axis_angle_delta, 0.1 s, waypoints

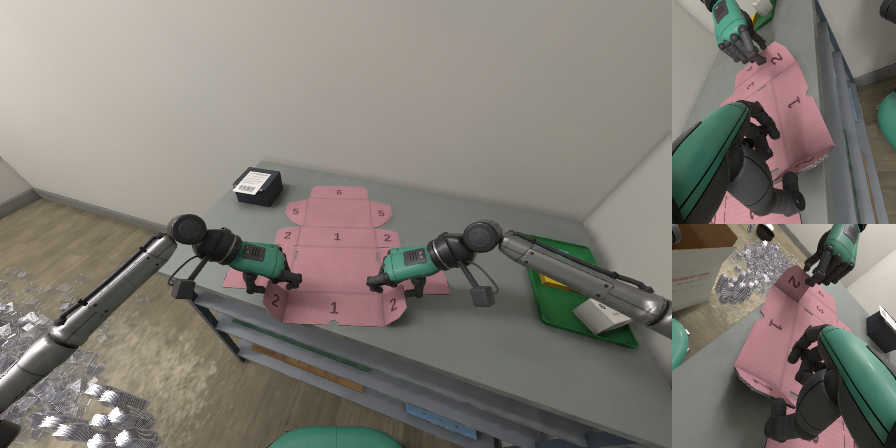R 389 -121 51, 1 8 -100, 11 99 8, 28, tips 16 17 106, 16 77 108, 6 44 75, -10 40 66, -21 39 59. L 394 132 55, 1 -8 -100, -7 99 -8, 27, tips 18 -19 106, 16 -77 107, 6 -44 74, -10 -40 66, -21 -39 60. Base. Head 0 40. Camera 114 0 534, 71 0 -70, 1 -100 0

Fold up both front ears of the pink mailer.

right position: 0.1 1.5 0.2; rotation: 0.21 0.47 0.86 1.5; gripper: 2.6; thumb: -0.1 0.1 -0.1; index: 0.0 0.0 0.0; middle: 0.0 0.0 0.0; little: 0.0 0.0 0.0
left position: 0.0 -1.4 0.2; rotation: -0.38 0.43 0.82 0.9; gripper: 2.5; thumb: -0.2 -0.1 -0.1; index: 0.0 0.0 0.0; middle: 0.0 0.0 0.0; ring: 0.0 0.0 0.0; little: 0.0 0.0 0.0
base: 0.1 0.0 0.0
head: 0.2 0.0
